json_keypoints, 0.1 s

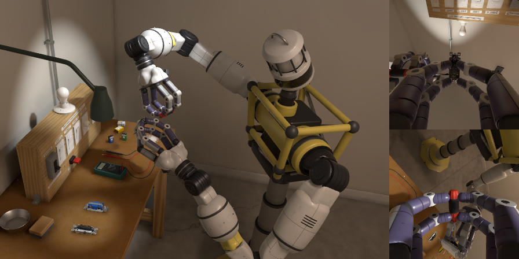R 590 -140 1276, -37 45 -82, -49 65 58, 18, tips 30 -23 209, 29 21 209, -29 18 209, -29 -19 209. L 716 -37 1273, 55 -74 37, 80 60 0, 11, tips 30 17 232, 29 -19 234, -29 -19 235, -29 21 234. Camera 935 1361 2171, -26 -81 -53, -96 26 8
{"right": {"points": [633.7, -193.7, 1374.1, 599.1, -152.5, 1265.2, 580.4, -127.7, 1287.1], "thumb": [29.8, -22.7, 208.5], "index": [29.5, 21.0, 208.9], "middle": [-29.5, 17.8, 208.6], "ring": [-29.5, -18.6, 208.6]}, "left": {"points": [649.4, 51.8, 1228.4, 728.4, -28.1, 1273.4, 703.6, -46.6, 1273.3], "thumb": [30.3, 17.3, 232.0], "index": [29.5, -19.2, 233.8], "middle": [-29.5, -19.4, 235.2], "ring": [-29.5, 20.9, 234.3]}}

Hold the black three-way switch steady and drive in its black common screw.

{"right": {"points": [610.7, -165.6, 1390.8, 597.1, -150.1, 1272.0, 583.6, -132.4, 1278.2], "thumb": [29.7, -7.8, 198.9], "index": [29.5, -3.1, 195.7], "middle": [-29.5, -2.1, 197.4], "ring": [-29.5, 2.3, 196.6]}, "left": {"points": [649.2, 51.9, 1228.8, 723.8, -31.3, 1273.5, 707.8, -43.3, 1273.4], "thumb": [29.9, -5.0, 221.4], "index": [29.5, 18.1, 213.7], "middle": [-29.5, 22.6, 212.2], "ring": [-29.5, -19.0, 213.3]}}
